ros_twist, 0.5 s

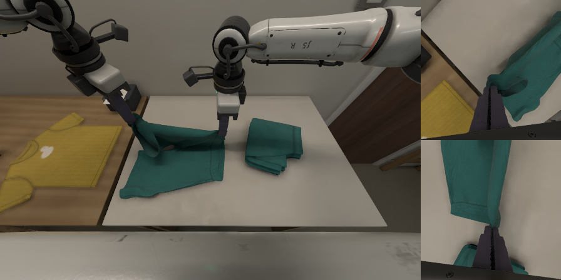R 444 -39 920, 0 0 -100, 100 0 0, 3. L 444 238 979, 9 0 -100, -56 -83 -5, 2. Base. Head 0 54. Camera 143 0 1291, 58 0 -81, 0 -100 0

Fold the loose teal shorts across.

right_twist: {linear: {x: 0.023, y: -0.002, z: -0.012}, angular: {x: 0.00, y: 0.00, z: 0.00}}
right_gripper: {position: 0.000}
left_twist: {linear: {x: 0.033, y: -0.005, z: -0.016}, angular: {x: 0.00, y: -0.18, z: 0.01}}
left_gripper: {position: 0.000}
cmd_vel: {linear: {x: 0.000, y: 0.000}, angular: {z: 0.000}}
head: {pan: 0.00, tilt: 0.00}
